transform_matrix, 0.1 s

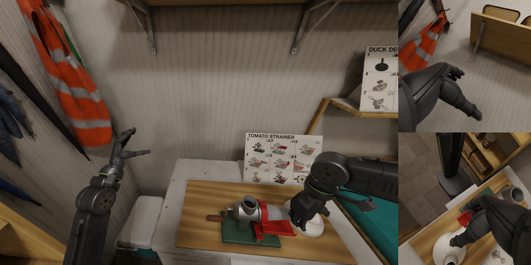R 362 -335 232, 2 -58 -82, -25 79 -56, 69, tips 12 -2 105, 18 80 105, 3 80 105, -11 80 102, -23 79 90. L 508 242 400, 77 -64 0, -53 -64 -55, 81, tips 13 10 103, 18 -89 104, 3 -90 105, -11 -90 102, -24 -88 86. Base. Camera 142 5 684, 84 6 -54, 7 -100 0
right matrix: -0.967 -0.254 0.023 0.362 -0.220 0.786 -0.578 -0.335 0.129 -0.564 -0.816 0.232; gripper: 0.069; thumb: 0.012 -0.002 0.105; index: 0.018 0.080 0.105; middle: 0.003 0.080 0.105; ring: -0.011 0.080 0.102; little: -0.023 0.079 0.090
left matrix: -0.352 -0.529 0.772 0.508 -0.426 -0.644 -0.636 0.242 0.833 -0.553 0.001 0.400; gripper: 0.081; thumb: 0.013 0.010 0.103; index: 0.018 -0.089 0.104; middle: 0.003 -0.090 0.105; ring: -0.011 -0.090 0.102; little: -0.024 -0.088 0.086
base: 0.000 0.000 0.000

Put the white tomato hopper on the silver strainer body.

right matrix: -0.996 -0.001 -0.092 0.378 0.040 0.898 -0.437 -0.367 0.083 -0.439 -0.895 0.238; gripper: 0.071; thumb: 0.012 -0.003 0.105; middle: 0.003 0.082 0.105; ring: -0.011 0.081 0.102; little: -0.024 0.083 0.089
left matrix: -0.352 -0.529 0.773 0.508 -0.426 -0.644 -0.635 0.242 0.834 -0.552 0.001 0.401
